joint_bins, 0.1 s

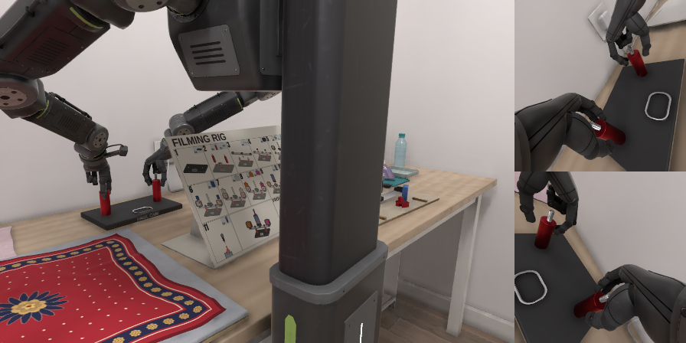R joints 65 29 -101 74 42 -34 52, 594 -107 80, -1 0 -100, 93 36 -1, 32, tips 12 17 105, 20 61 105, 6 61 105, -8 33 55, -18 33 50. L joints 64 25 -98 73 46 -35 41, 585 62 83, -2 1 -100, -87 49 2, 31, tips 13 -18 104, 20 -61 105, 5 -62 106, -8 -34 55, -18 -33 50. Torso joints 842. Base. Camera -361 460 356, 66 -72 -22, -74 -67 1

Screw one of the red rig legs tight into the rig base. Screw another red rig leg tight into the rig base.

133 125 120 119 189 137 58 100 128 128 128 128 128 128 128 128 128 128 128 128 128 128 128 123 125 134 129 115 111 151 98 128 128 128 128 128 128 128 128 128 128 128 128 128 128 128 128 128 128 128
